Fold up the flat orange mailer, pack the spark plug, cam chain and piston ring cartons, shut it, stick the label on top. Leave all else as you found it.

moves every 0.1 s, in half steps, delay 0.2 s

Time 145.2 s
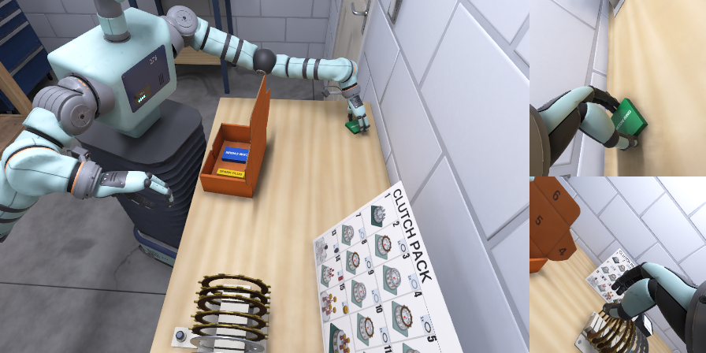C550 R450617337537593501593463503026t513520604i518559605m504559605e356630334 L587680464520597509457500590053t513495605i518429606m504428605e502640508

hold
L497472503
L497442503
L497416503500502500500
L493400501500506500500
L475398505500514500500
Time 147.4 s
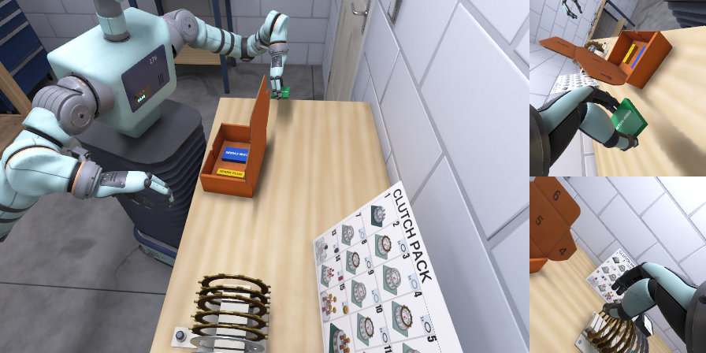C550 R450617337537593501593463503026t513520604i518559605m504559605e356630334 L513649475523597496519500598053t513495605i518429606m504428605e484649550

L423500432e536496459
L441498413e552496429
L454498403e557498407
L460496398e551498393
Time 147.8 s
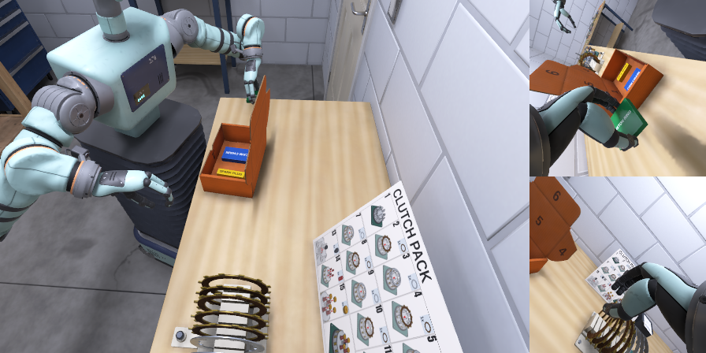C550 R450617338537593501593463503026t513520604i518559605m504559605e356630334 L493649467523597496519499598053t513495605i518429606m504428605e485649548

L460496398e540498387
L458500399e526502386
L461506405e511508393
L471520430e492524426
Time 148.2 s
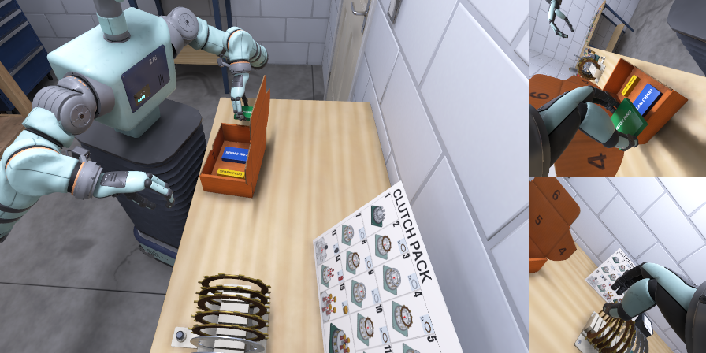C550 R450617337536593501593464503026t513520604i518559605m504559605e356630334 L485649445522597497519499598053t513495605i518429606m504428605e496647526

L482532460
L490522485
L495506497
hold
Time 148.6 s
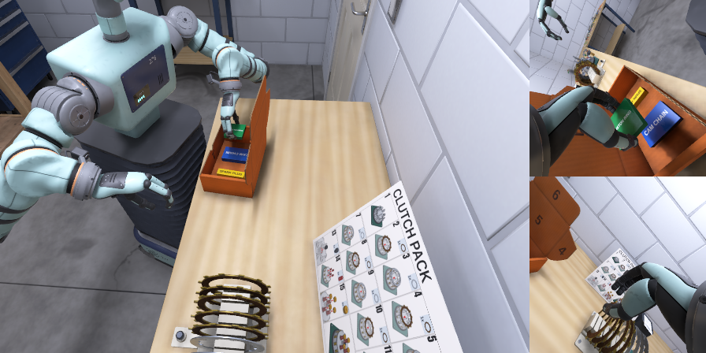C550 R450617337537593501593463503026t513520604i518559605m504559605e356630334 L479654429522597496519499598053t513495605i518429606m504428605e496651510

hold
hold
hold
L501498504
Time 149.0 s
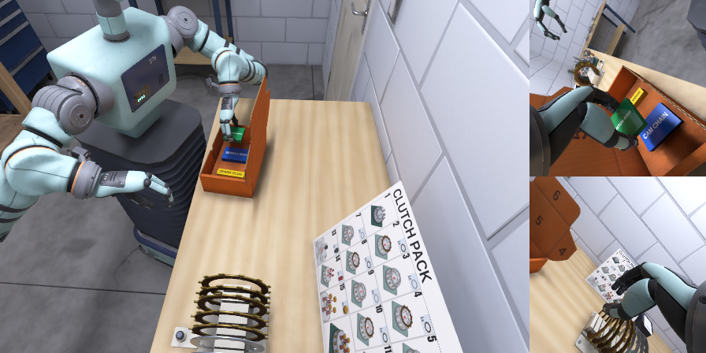C550 R450617337537593501593463503026t513520604i518559605m504559605e356630334 L478655429522598496519500598053t513495605i518429606m504428605e495652510

hold
hold
hold
L498524501
